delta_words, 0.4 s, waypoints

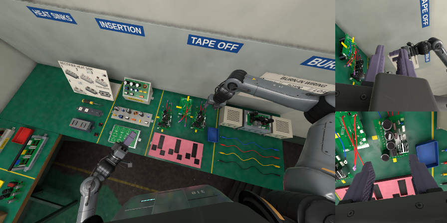R 291 707 269, 0 100 0, 96 0 -26, 56. L -187 614 74, 57 0 82, 41 -87 -28, 24. Base. Camera 995, 0 95 31, 100 0 0

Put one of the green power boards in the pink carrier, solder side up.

R down 105 away 1 L down 105 B500500500
